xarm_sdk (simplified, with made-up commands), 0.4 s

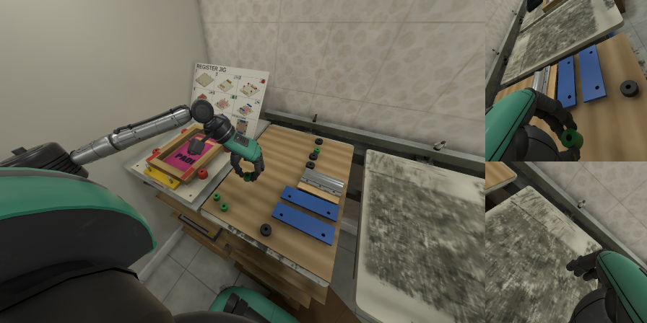R 446 -329 955, 1 -2 -100, 100 -1 1, 96, tips 15 -12 123, 21 106 124, 4 106 125, -13 107 122, -28 104 102. L 391 229 914, -1 0 -100, -33 94 0, 15, tips 15 -31 124, 24 -63 125, 6 -59 125, -10 -43 56, -22 -42 51. Base. Head 30 38. Camera 120 71 1286, 60 38 -71, 49 -87 -5
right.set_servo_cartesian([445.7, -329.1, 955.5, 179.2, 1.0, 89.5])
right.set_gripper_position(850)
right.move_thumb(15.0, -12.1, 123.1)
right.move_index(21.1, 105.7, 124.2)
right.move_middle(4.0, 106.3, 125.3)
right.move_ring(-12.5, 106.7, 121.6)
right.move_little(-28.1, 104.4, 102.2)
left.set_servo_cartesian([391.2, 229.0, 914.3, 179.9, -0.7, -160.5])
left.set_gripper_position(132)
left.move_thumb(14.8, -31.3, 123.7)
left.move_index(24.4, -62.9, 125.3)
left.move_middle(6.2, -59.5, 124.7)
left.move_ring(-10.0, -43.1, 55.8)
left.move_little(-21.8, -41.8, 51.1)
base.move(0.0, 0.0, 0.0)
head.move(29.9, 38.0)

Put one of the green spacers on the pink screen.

right.set_servo_cartesian([445.7, -328.9, 955.8, 179.2, 1.0, 89.5])
right.move_thumb(14.9, -12.0, 123.1)
left.set_servo_cartesian([390.9, 228.7, 914.7, 179.9, -0.9, -160.8])
left.set_gripper_position(3)
left.move_thumb(16.8, -47.0, 118.7)
left.move_index(22.4, -53.5, 122.4)
left.move_middle(6.0, -54.5, 122.3)
left.move_ring(-10.3, -42.5, 56.0)
left.move_little(-21.2, -41.0, 51.3)
base.move(0.0, -0.2, 0.0)
